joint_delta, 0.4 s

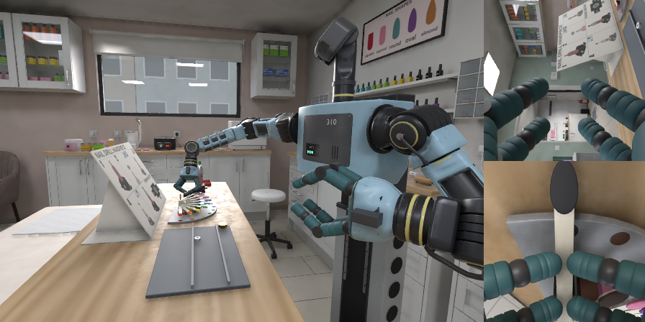R joints 64 92 -84 85 121 -65 -173, 411 -492 31, 20 40 -90, -90 44 0, 2, tips 19 -9 109, 19 9 109, -19 9 109, -19 -9 109. L joints -14 35 33 116 127 -81 -64, 392 262 228, 34 -94 0, 0 0 -100, 24, tips 19 20 131, 19 -20 131, -19 -20 131, -19 20 131. Torso joints 695. Base. Camera 658 582 336, -42 -90 -13, -91 42 1

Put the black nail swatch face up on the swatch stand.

R521512541544424450588498t500502498i500496497m500496497r500504497 L500500500500500500500501t500500500i500500500m500500500r500500500 B500500500
